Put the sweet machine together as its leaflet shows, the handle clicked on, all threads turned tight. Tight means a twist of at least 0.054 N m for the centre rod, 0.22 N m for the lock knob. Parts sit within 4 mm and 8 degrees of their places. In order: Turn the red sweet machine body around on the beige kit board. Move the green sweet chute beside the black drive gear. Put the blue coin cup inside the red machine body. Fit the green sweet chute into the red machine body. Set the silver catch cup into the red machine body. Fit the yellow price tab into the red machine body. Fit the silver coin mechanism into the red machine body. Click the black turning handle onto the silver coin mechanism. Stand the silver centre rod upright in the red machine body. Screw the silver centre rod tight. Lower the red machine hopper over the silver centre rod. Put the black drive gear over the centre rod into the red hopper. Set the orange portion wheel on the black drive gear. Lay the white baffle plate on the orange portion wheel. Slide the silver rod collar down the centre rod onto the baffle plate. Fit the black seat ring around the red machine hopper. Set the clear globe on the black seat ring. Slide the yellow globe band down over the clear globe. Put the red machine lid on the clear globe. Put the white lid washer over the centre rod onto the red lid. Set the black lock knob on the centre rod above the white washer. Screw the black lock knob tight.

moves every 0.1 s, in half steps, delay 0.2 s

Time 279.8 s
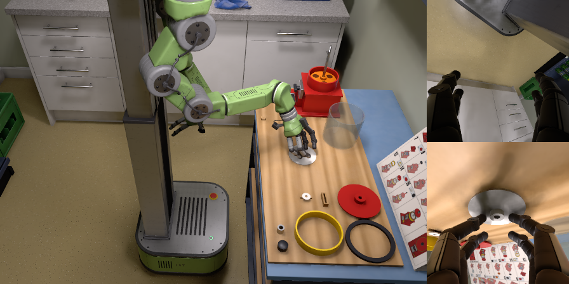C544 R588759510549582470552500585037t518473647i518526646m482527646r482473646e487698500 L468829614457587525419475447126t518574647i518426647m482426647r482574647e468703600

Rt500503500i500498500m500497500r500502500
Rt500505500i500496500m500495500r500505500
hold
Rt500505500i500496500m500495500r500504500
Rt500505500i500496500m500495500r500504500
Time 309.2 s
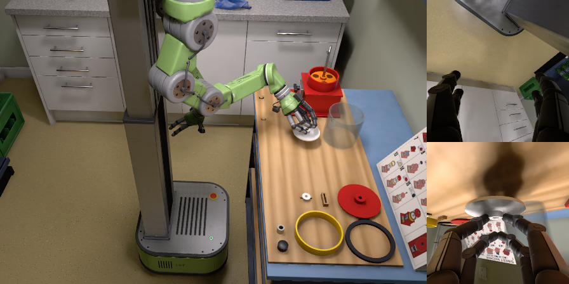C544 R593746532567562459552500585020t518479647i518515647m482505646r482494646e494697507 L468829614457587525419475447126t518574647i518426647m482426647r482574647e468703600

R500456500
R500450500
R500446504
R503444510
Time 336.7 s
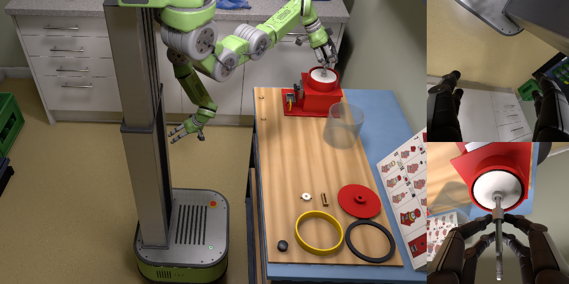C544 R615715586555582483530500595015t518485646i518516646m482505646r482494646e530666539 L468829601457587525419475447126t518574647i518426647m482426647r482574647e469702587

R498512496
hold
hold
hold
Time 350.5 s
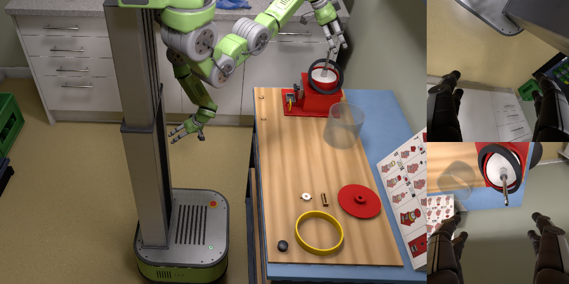C544 R615691586557582494510501600121t518429647i518566649m482564648r482435648e529660534 L468829601457587525419475448126t518574647i518426647m482426647r482574647e469703587

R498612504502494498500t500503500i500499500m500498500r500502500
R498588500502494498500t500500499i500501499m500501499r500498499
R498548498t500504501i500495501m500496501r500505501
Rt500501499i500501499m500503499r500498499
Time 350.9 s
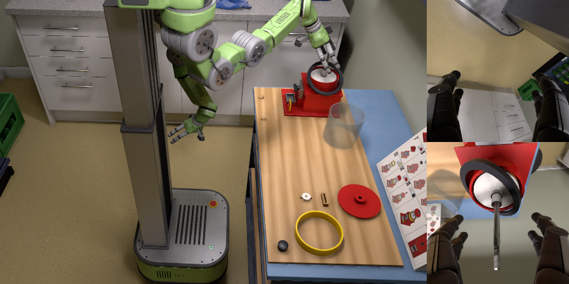C544 R614714588557582497505500600118t518432647i518566648m482564648r482434648e527670533 L468829601457587525419475447126t518574647i518426647m482426647r482574647e469703587

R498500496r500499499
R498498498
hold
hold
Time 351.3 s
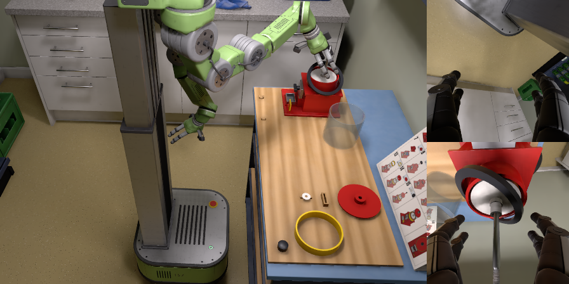C544 R614716588557582497504500600117t518434646i518567647m482566647r482434647e527671533 L468829601457587525419475447126t518574647i518426647m482426647r482574647e469703587

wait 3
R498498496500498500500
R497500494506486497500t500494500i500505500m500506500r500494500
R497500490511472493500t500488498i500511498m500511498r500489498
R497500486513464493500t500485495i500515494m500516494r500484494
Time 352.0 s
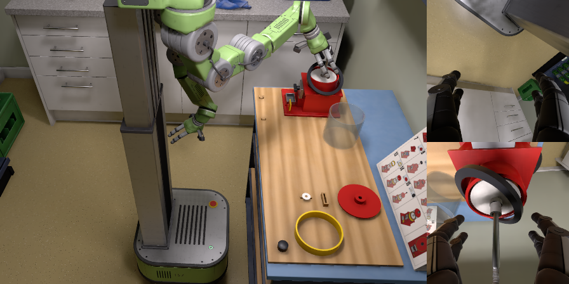C544 R615716588557582499503500600118t518433646i518567647m482567647r482433646e526672531 L468829601457587525419475447126t518574647i518426647m482426647r482574647e469703587

R497498486513464493500t500483491i500517491m500517491r500483491
R499498488513464491500i500513491m500513491r500487491
R499500490513464491500t500492494m500508494r500492494
R499502492515464493500
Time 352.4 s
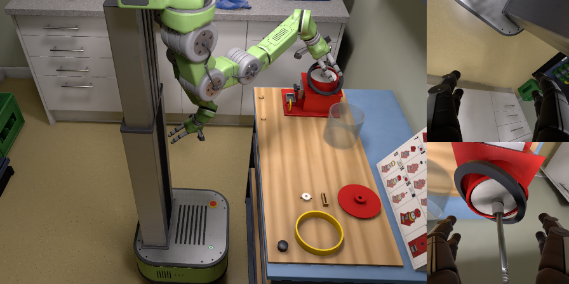C544 R614716587559578521478491597126t518415640i518584641m482584641r482416640e522681520 L468829601457587525419475447126t518574647i518426647m482426647r482574647e469703587

R499502490515464493500r500498499
R499500488513464493500
R499500488513464493500
R501500490513464493500
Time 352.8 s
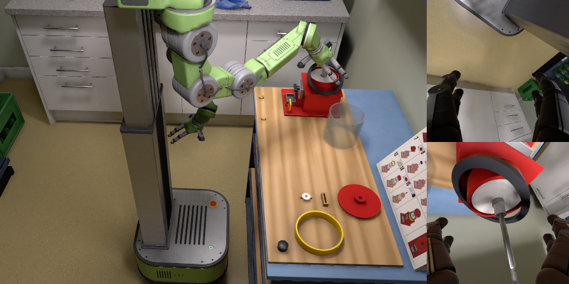C544 R614716586555571544453483586126t518410636i518590636m482590636r482410636e520686512 L468829601457587525419475447126t518574647i518426647m482426647r482574647e469703587

R501502490513464493500
R501502490513464491500
R501502490513462493500
R499502490513462493500
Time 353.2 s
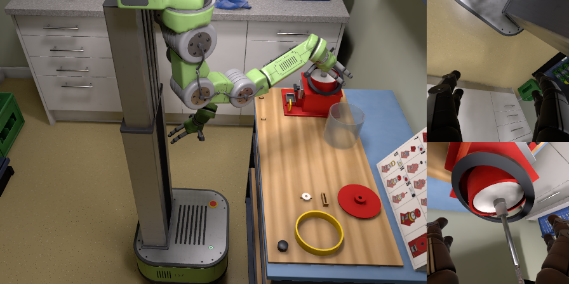C544 R614716584543563565429479567126t518410636i518590636m482590636r482410636e521689506 L468829601457587525419475447126t518574647i518426647m482426647r482574647e469703587

R501500490515464493500
R499502490513464493500
R501500492513464493500
R501500492513464493500
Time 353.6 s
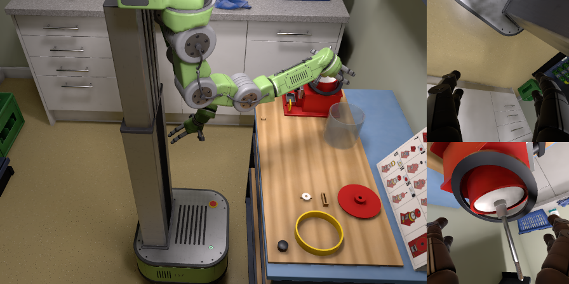C544 R614717583526554580413478543126t518410636i518590636m482590636r482410636e527689504 L468829601457587525419475447126t518574647i518426647m482426647r482574647e469703587

R499502494513466493500
R498504496510478495500
R498506498
R496508500
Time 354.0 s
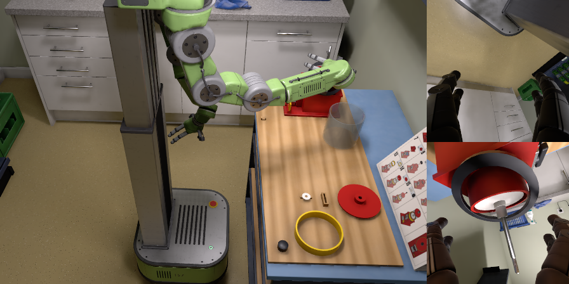C544 R614717582509545589404479520126t518410636i518590636m482590636r482410636e535687503 L468829601457587525419475447126t518574647i518426647m482426647r482574647e469703587

R496506502
R496504502
R498504500
R498504500
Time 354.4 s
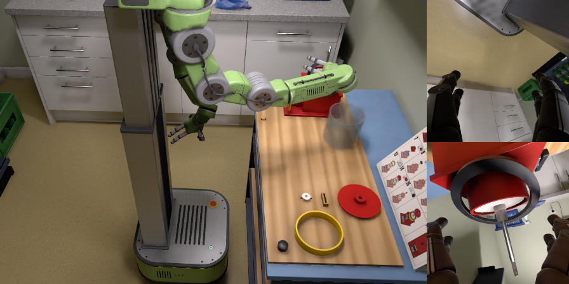C544 R614719583509545589404479520126t518410636i518590636m482590636r482410636e535687503 L468829601457587525419475447126t518574647i518426647m482426647r482574647e469703587

hold
R498500500
hold
hold
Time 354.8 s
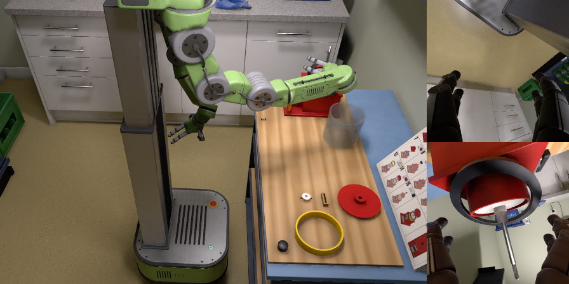C544 R614720583509545589404479520126t518410636i518590636m482590636r482410636e536687503 L468829601457587525419475447126t518574647i518426647m482426647r482574647e469703587

hold
R496514502e502488502 Le514496499
R495526507e502490504
R497528506e502498504
R496522504e500506504
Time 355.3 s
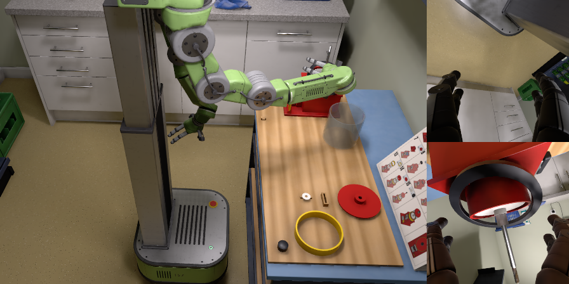C544 R614723584508545589404479520126t518410636i518590636m482590636r482410636e536686504 L468829601457587525419475447126t518574647i518426647m482426647r482574647e471702587

R496510502e500502502
Re500500500
hold
R498498498498500500500t500502502i500499501m500498501r500503502
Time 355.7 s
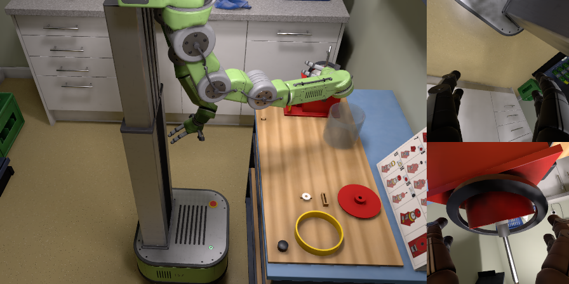C544 R614726585509545589404479520126t518410636i518590636m482590636r482410636e536686504 L468829601457587525419475447126t518574647i518426647m482426647r482574647e470702587

Rt500507506i500493505m500493505r500508506
Rt500511508i500489508m500489508r500512508
Rt500512508i500489508m500490507r500512508
Rt500512506i500489507m500489507r500513506
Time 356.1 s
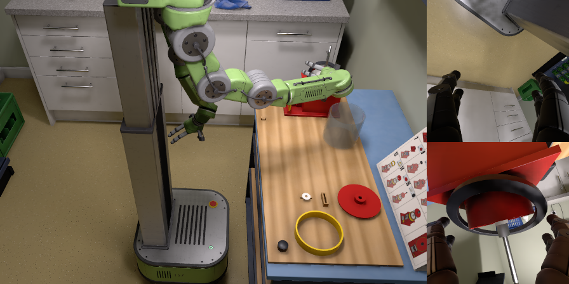C544 R614726585508546588404479520126t518416641i518585640m482585640r482416641e536686504 L468829601457587525419475447126t518574647i518426647m482426647r482574647e470702587

R498498498t500501500i500494502m500488504r500512503
Rt500496498i500499500m500488503r500510502
Rt500501500i500491504m500498501r500501501
Rt500505502i500490505m500500501r500500502
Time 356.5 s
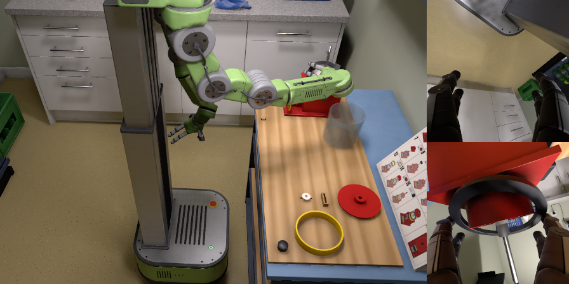C544 R614726585508546588404479520126t518419643i518581643m482569647r482432647e536686504 L468829601457587525419475447126t518574647i518426647m482426647r482574647e470702587

Rt500505502i500489505
Rt500508504i500485506m500494503r500506503
Ri500486505m500495502
hold
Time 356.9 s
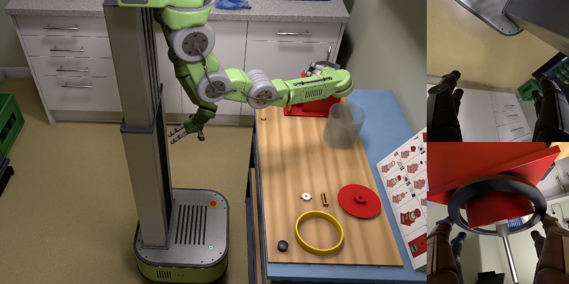C544 R614726584508546588404479520126t518420643i518580644m482570648r482431648e536686504 L468829601457587525419475447126t518574647i518426647m482426647r482574647e470702587

Rr500502500
R498496500
R498494500
R498490500496500498500
R498486500492500497500
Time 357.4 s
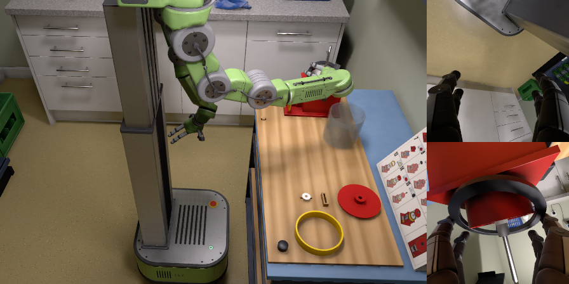C544 R614725585508546588404479520126t518420644i518579644m482567649r482436650e536686504 L468829601457587525419475447126t518574647i518426647m482426647r482574647e470702587

R498484502486500497500
R496484504478500496500
R497482506473500494500
R497484506472500497500
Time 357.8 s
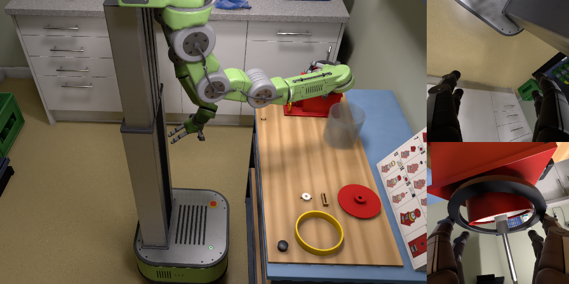C544 R614723585510555583404483522126t518420644i518579644m482567649r482435649e535684506 L468829601457587525419475447126t518574647i518426647m482426647r482574647e470702587

R497486508470500497500
R497488510469500495500
R497488512471500495500
R497490512474500496500
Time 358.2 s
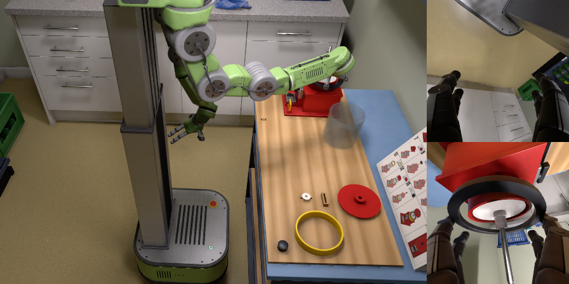C544 R613721586511569571404490525126t518420644i518579644m482567649r482435649e536679510 L468829601457587525419475447126t518574647i518426647m482426647r482574647e470702587

R497492514480500496500
R497496512484500497500
R497498508490500499500
R497496506494500499500
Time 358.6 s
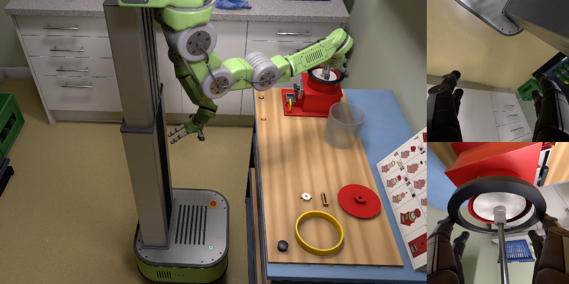C544 R613720589514581557403498526126t518420644i518579644m482567649r482435649e537675516 L468829601457587525419475448126t518574647i518426647m482426647r482574647e470702587

R498498504
hold
hold
hold
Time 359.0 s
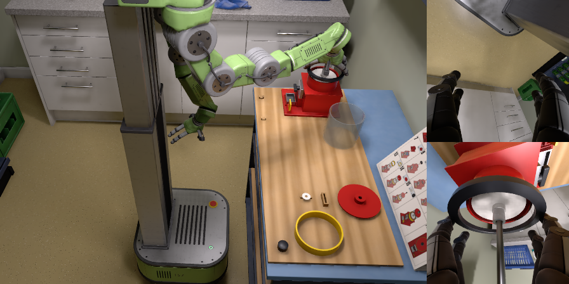C544 R613720591514582555403499526126t518420644i518579644m482567649r482435649e538674517 L468829601457587525419475447126t518574647i518426647m482426647r482574647e470702587

hold
hold
hold
hold
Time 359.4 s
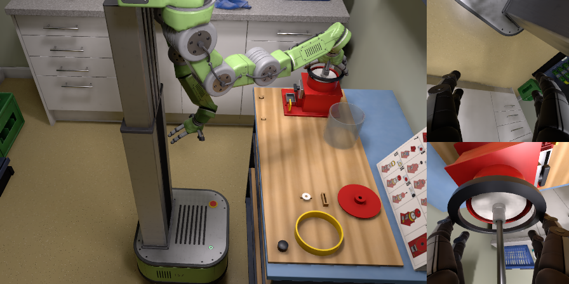C544 R613720591514582555403499526126t518420644i518579644m482567649r482435649e538674517 L468829601457587525419475447126t518574647i518426647m482426647r482574647e470702587

hold
R492510497502500500500t500507503i500488505m500501500r500499500
R490520497504500498500i500489504r500498499
R492522497t500506502i500490504m500502499
R496516496r500498499
R496510498m500502499
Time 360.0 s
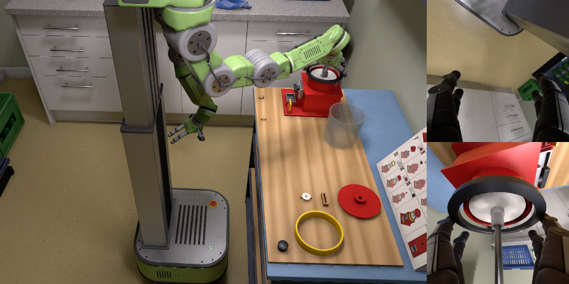C544 R612723591515581556403500526126t518419644i518579644m482568649r482434649e536676516 L468829601457587525419475447126t518574647i518426647m482426647r482574647e470702587

R498504498i500491504r500498500
hold
hold
hold
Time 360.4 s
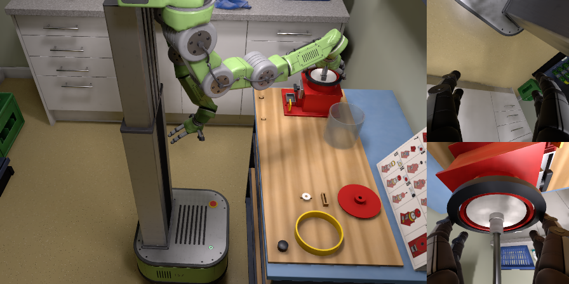C544 R612725590515581556403500526126t518420643i518579644m482569648r482432648e536677516 L468829601457587525419475447126t518574647i518426647m482426647r482574647e470702587

Rm500501500r500499500
Rt500505502i500492503
R498500498
hold
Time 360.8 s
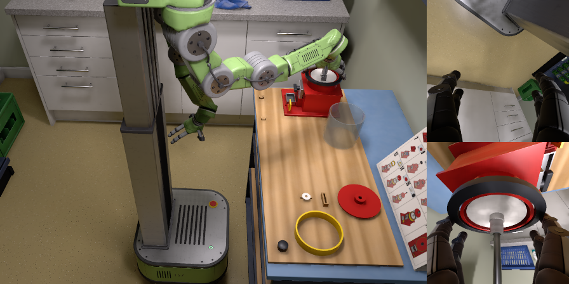C544 R612725590515581556403500526126t518420643i518579644m482570648r482431648e536677516 L468829601457587525419475447126t518574647i518426647m482426647r482574647e470702587

R498500498
R498500498m500501499
hold
hold
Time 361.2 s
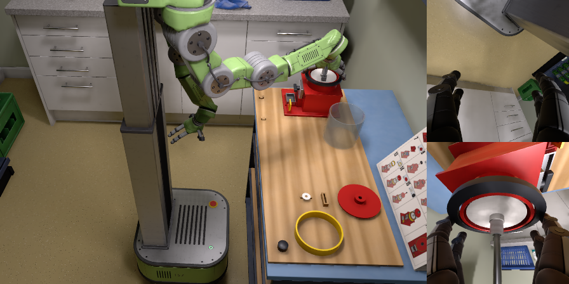C544 R612726590515581556403500526126t518420643i518579644m482570648r482430648e536677516 L468829601457587525419475447126t518574647i518426647m482426647r482574647e470702587

hold
R498514498
R498528498
R498532498
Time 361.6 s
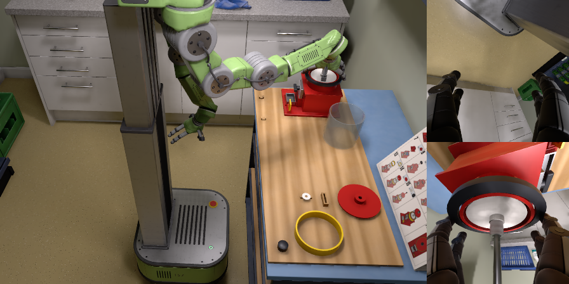C544 R612727591515581556403500526126t518420643i518579644m482571647r482430648e536677516 L468829601457587525419475447126t518574647i518426647m482426647r482574647e470702587

R498524498
R498520496
R498514498
R498508498
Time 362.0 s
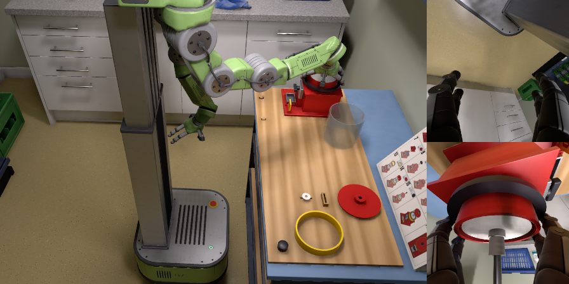C544 R612733590515581556403500526126t518420643i518579644m482571647r482430648e536679516 L468829601457587525419475447126t518574647i518426647m482426647r482574647e470702587

hold
hold
hold
Rt500503501i500496502
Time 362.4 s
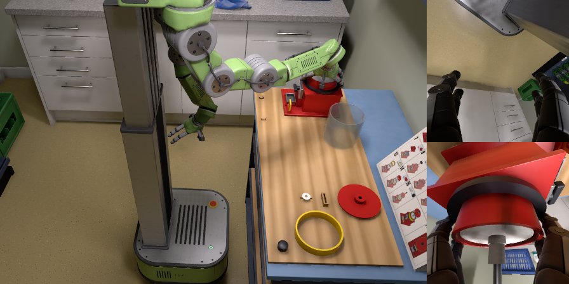C544 R612734590515581556403500526126t518420643i518579644m482571647r482430648e536679516 L468829601457587525419475447126t518574647i518426647m482426647r482574647e470702587

Rt500501500i500500501
Rt500499500i500501500m500501500r500499500
Rt500498499i500501499m500502500r500498499
Rt500497498i500501498m500503499r500497498
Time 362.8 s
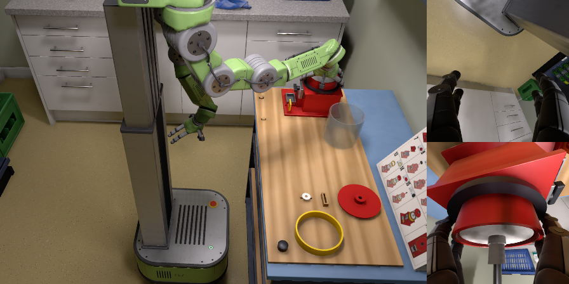C544 R612734590515581556403500526126t518419643i518581644m482571647r482430648e536679516 L468829601457587525419475447126t518574647i518426647m482426647r482574647e470702587

Rt500497498i500503498m500503499r500497498
Rt500494496i500508494m500510494r500490494
Rt500492494i500512491m500515490r500484490
Ri500509493m500514491r500485491
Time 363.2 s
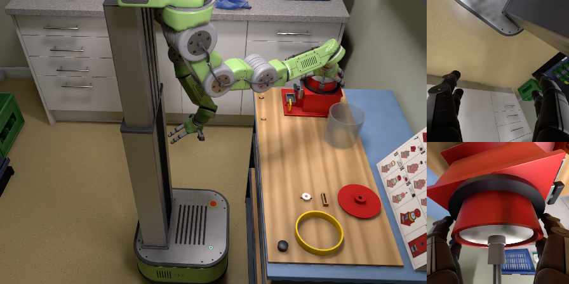C544 R612734590515581556403500526126t518415641i518583642m482576646r482426646e536679516 L468829601457587525419475447126t518574647i518426647m482426647r482574647e470702587

Rt500497498i500504497
Rr500495497
Ri500499501
hold
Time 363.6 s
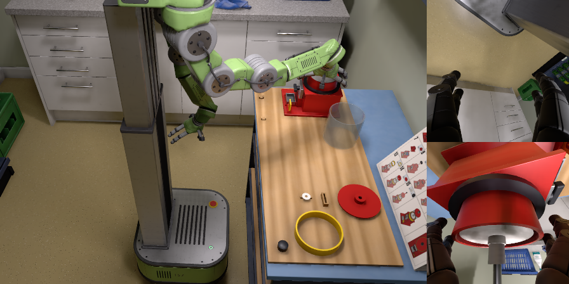C544 R612734590515581556403500526126t518409636i518590636m482589637r482410637e536679516 L468829601457587525419475447126t518574647i518426647m482426647r482574647e470702587

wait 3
R495480486
R491464473
R491456463
R494460452t500506504i500496503m500497502r500503502
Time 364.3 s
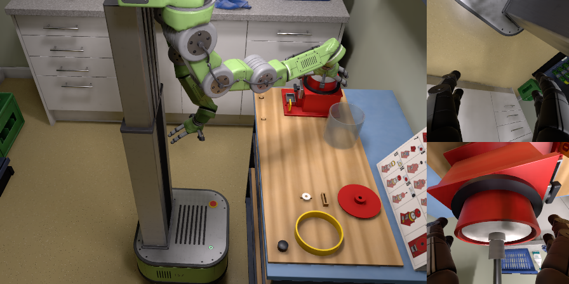C544 R611730587515581556403500526126t518409637i518590636m482589637r482410637e535680515 L468829601457587525419475448126t518574647i518426647m482426647r482574647e470702587

R504468433496500502500t500508505i500494504m500495504r500505504
R514478414492500503500t500508505i500494505r500505504
R523484402490500503500i500494504m500495504r500505504
R526492393488500505500t500503501i500494503m500494503r500506503
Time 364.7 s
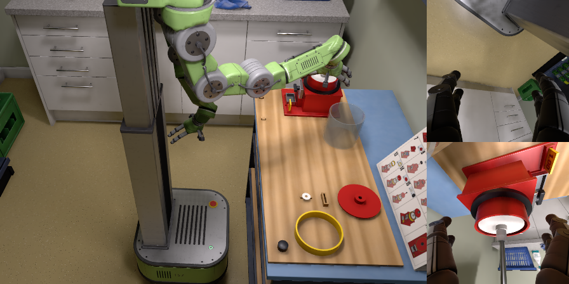C544 R613724575515583554404500526126t518416641i518586640m482586640r482414639e534680509 L468829601457587525419475447126t518574647i518426647m482426647r482574647e470702587

R526492391488502505500t500510504i500483507m500483507r500517507
R526494391488502503500t501500500i500499500m500499501r500501501
R526494391486500503500
R527494395486500503500m500507497r500493497
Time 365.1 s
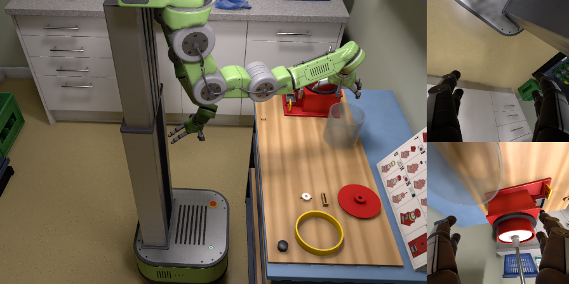C544 R620723549513588547404500527126t518422644i518576644m482577645r482423644e537677501 L468829601457587525419475447126t518574647i518426647m482426647r482574647e470702587

R522502416490502503500
R515510440
R507512469i500501500
R503510490498500500500
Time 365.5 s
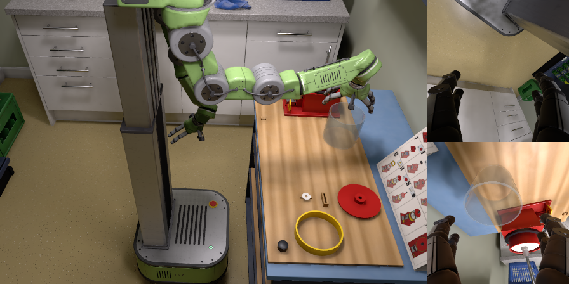C544 R624724533511590542404499528126t519418642i518581642m482582642r482418642e541675496 L468829601457587525419475447126t518574647i518426647m482426647r482574647e470702587

R498508502
R496506504
R498504502
R498504500
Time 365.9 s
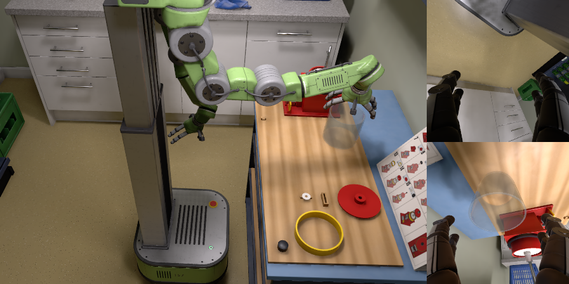C544 R624726533511590541404499528126t519418642i518582642m482582642r482418642e541675495 L468829601457587525419475447126t518574647i518426647m482426647r482574647e470702587

R498504500
hold
R498500500
hold
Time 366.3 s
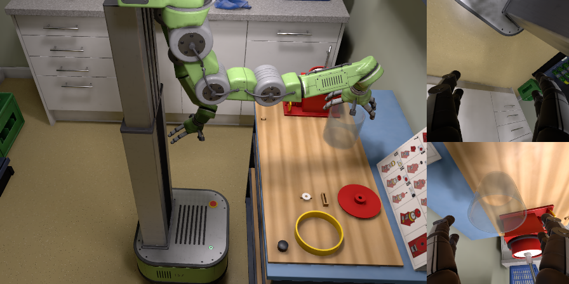C544 R625727533511591541404499528126t519418642i518582642m482582642r482418642e541676495 L468829601457587525419475447126t518574647i518426647m482426647r482574647e470702587

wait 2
R500516504500500498500
R501534510
R501544512
R503540510
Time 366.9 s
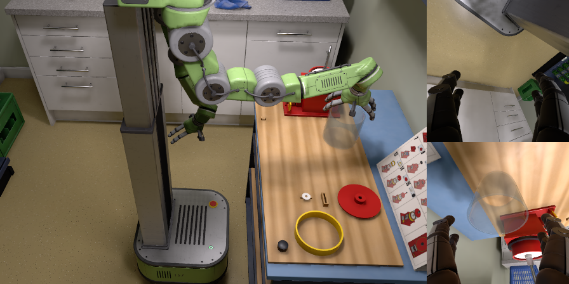C544 R625730534512590541404500528126t519418642i518582642m482582642r482418642e541677496 L468829601457587525419475447126t518574647i518426647m482426647r482574647e470702587

R501532508
R498524504
R498512502
hold
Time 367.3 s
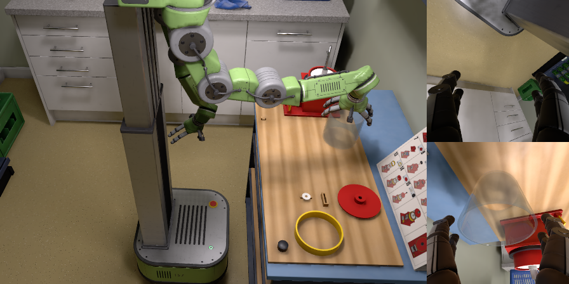C544 R626738536512591541404500528126t519418642i518582642m482582642r482418642e542679497 L468829601457587525419475447126t518574647i518426647m482426647r482574647e470702587

hold
Rt500503502i500497502m500497502r500503502
Rt500509505i500491505m500492505r500509505
Rt500512504i500487504m500488504r500512504
Rt500510503i500487503m500487503r500513503
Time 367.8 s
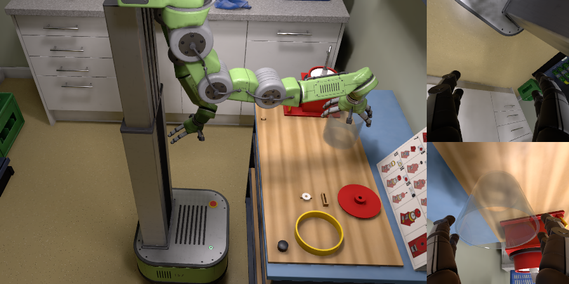C544 R625738536512590541404500528126t519421644i518580644m482580644r482420644e542679497 L468829601457587525419475447126t518574647i518426647m482426647r482574647e470702587

Ri500489501m500488501r500510501
Rt500501499i500496500m500499500r500500501
Rt500496499i500492503m500493503r500509503
Rt500502502i500483505m500485505r500519505
